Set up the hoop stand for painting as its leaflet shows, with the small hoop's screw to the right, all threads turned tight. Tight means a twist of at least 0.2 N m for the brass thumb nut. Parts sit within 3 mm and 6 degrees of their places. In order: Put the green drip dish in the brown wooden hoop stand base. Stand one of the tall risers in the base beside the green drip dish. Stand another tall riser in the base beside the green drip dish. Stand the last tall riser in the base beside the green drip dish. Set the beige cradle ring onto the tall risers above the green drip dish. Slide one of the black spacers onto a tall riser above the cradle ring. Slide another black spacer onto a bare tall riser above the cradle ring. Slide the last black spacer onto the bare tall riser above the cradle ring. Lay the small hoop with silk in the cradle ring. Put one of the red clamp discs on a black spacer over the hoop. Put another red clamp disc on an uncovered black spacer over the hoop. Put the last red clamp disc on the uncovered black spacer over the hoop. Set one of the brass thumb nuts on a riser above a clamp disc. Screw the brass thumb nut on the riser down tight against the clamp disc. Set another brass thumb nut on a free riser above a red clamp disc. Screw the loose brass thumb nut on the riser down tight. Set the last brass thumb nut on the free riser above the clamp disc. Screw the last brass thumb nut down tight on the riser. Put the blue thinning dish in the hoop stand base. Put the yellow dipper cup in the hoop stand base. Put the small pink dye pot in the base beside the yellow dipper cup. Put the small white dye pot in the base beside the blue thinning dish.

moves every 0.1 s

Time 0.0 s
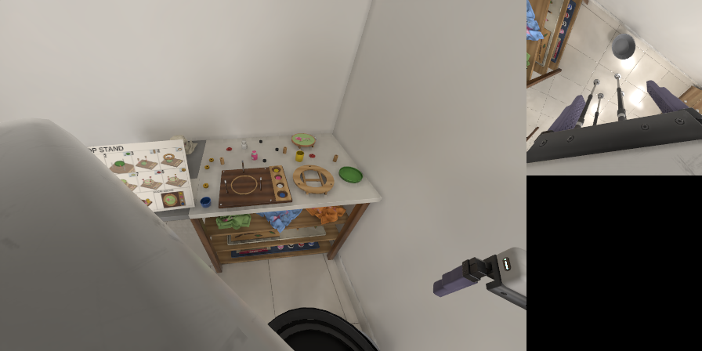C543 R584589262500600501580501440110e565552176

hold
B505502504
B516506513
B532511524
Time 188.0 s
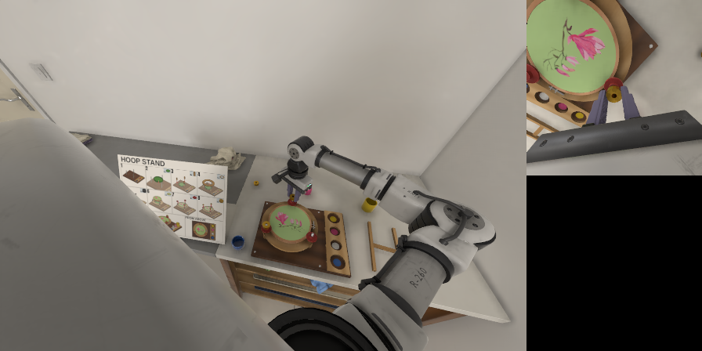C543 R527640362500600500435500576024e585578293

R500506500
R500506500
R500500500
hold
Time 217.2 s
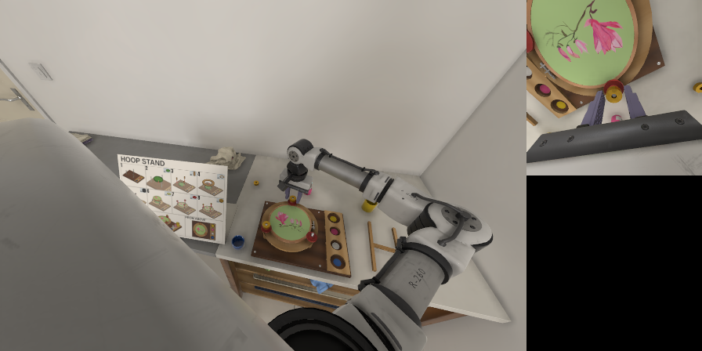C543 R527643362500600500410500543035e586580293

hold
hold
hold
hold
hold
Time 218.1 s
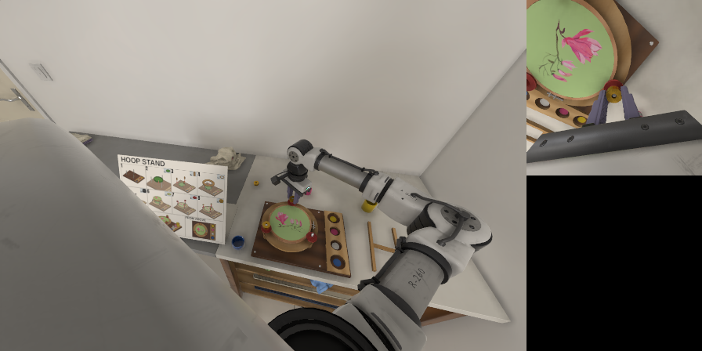C543 R527643362500600500448500586024e586580293

R500500500501559500500
R500500500501560500500e500499500
R500500500501560500500
R500500500501560500500e499497501
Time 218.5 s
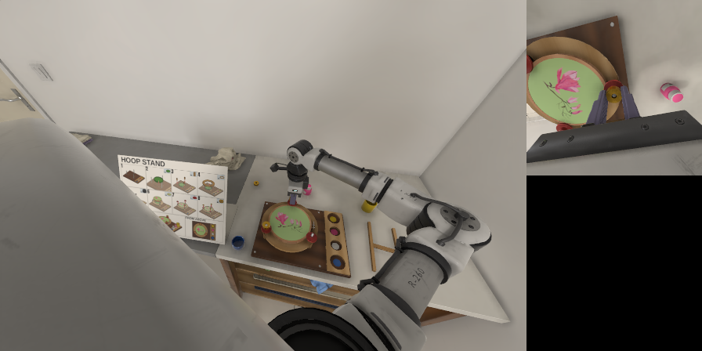C543 R527643362500600499528500596024e585580293

R500500500501559500500
R500500500502559500500e501496498
R500500501502559500500
R500500501501560500500e500498500
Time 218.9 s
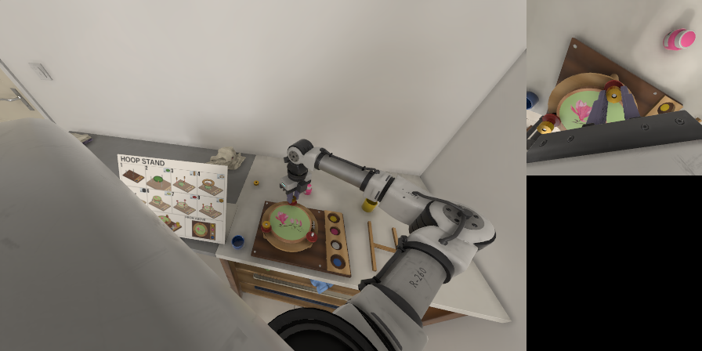C543 R527643362500600500590500544024e586579293

R500500501501560500500
R500500501501560499500e500496500
R500500501501559499500
R500500501501559500500e499496501
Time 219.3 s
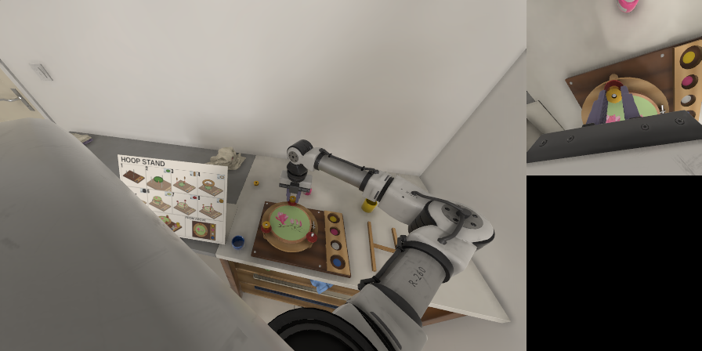C543 R527643362500600499593500464024e585579293

R501500501501560500500
R501500501501560500500e499496501
R501500501502560499500
R501500501502557499500e501496498
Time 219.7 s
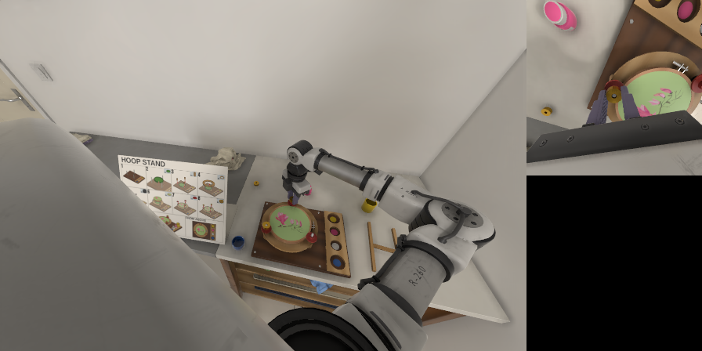C543 R527644362500600500536500407024e585578293

R501500501501542500500
R501500500501525500500
R501500500500514500500
R500500500500509500500
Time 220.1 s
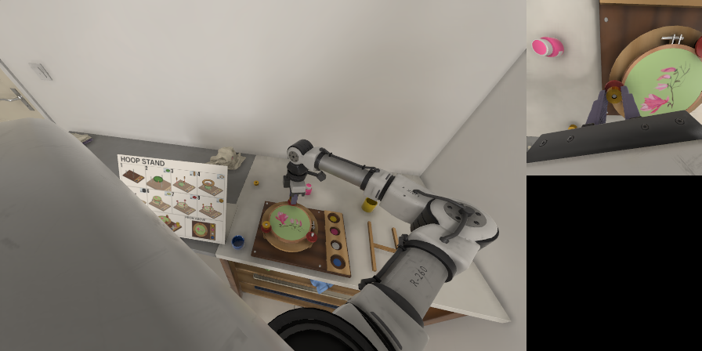C543 R527643362500600500504500400025e585577293

R500500500500505500500
hold
hold
R500500500500501500515
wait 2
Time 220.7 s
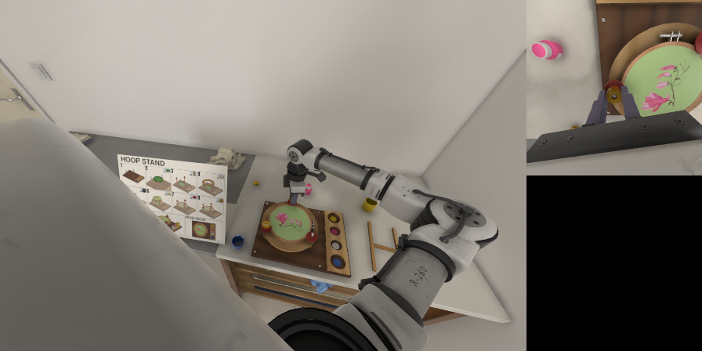C543 R527643362500600500502500400025e585577293

hold
hold
hold
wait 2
R500492500500500500506
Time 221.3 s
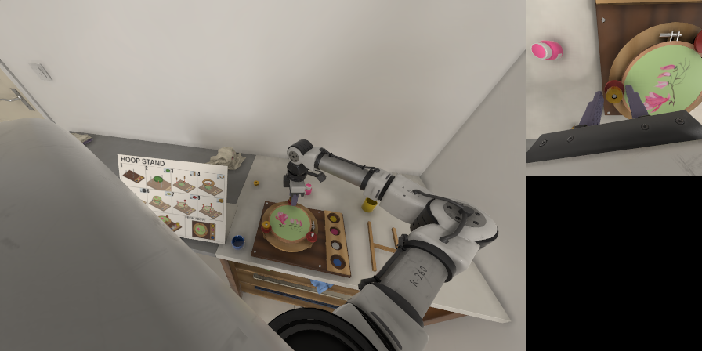C543 R527643362500600500501500400040e585577293

R499484501500498500500
R494481507500491500500e494488507
R487484514500482500500
R477491525500471500500
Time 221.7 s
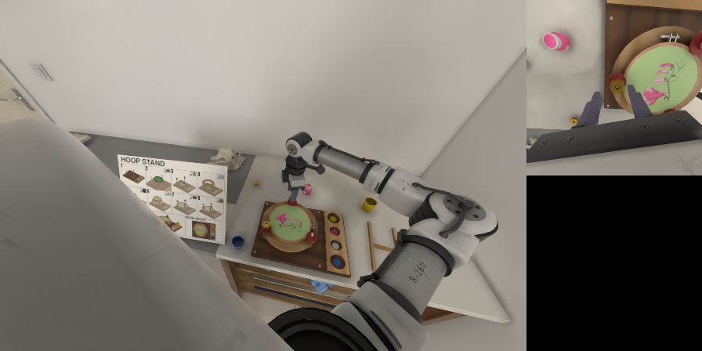C543 R525637365500600500513500401046e583574295

R470498534500464500500
R464504540500460500500e464505540
R463508541500459499500e460507540
R463510541500458499500e458508537
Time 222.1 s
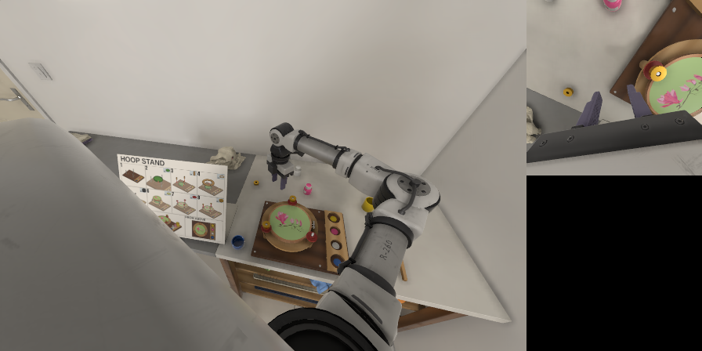C543 R513637377500600500556500417046e570575310

R464512541500457500500e456509534
R464515541500457500500e453511532
R465517540500458500500e452514528
R469520535500461500500e454514523
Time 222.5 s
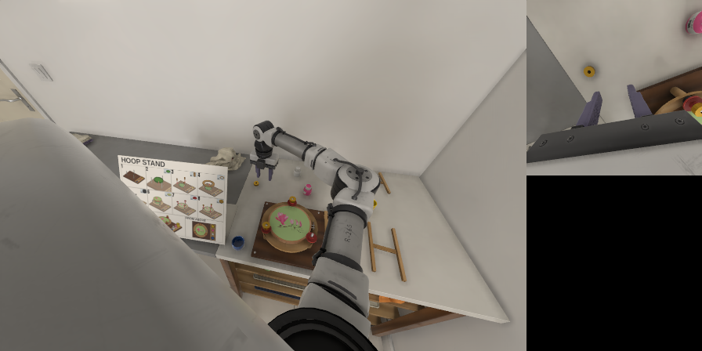C543 R497644395500600499595499469046e551582323

R474525529500465500500e458515518
R482526522501470500500
R488527514501474500500
R495524507501484500500
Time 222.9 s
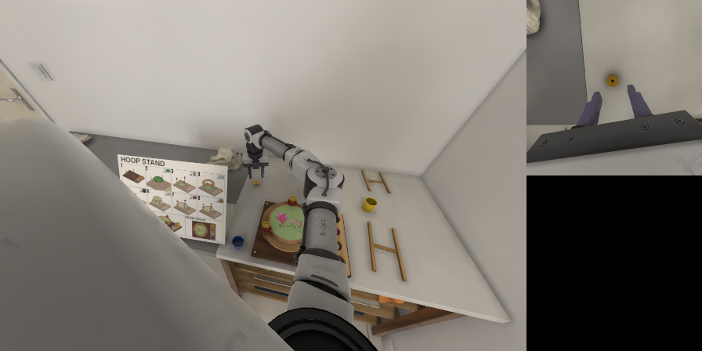C543 R488653404500600500599500513046e537587328

R498518502500493500500
R501509501
hold
R500500500501500500500
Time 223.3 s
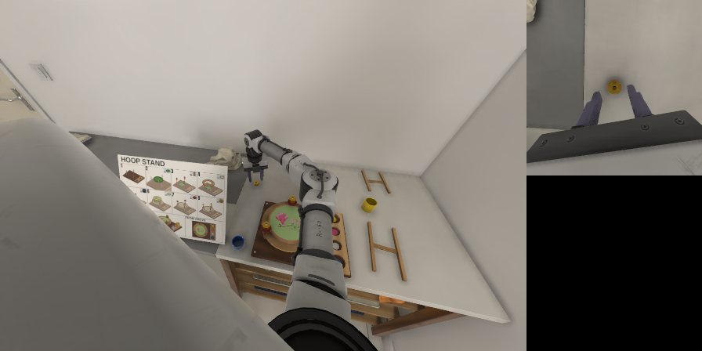C543 R488658405500600500598500519046e535589329

hold
hold
hold
R501505500
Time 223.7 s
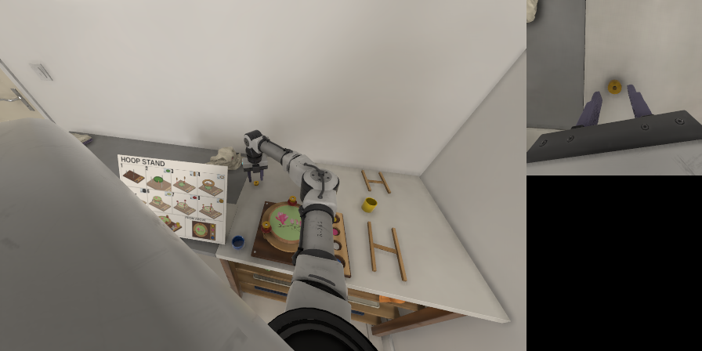C543 R488658405500600500598500519046e536589329

R501510500
R501514500
R500514501
R500512501
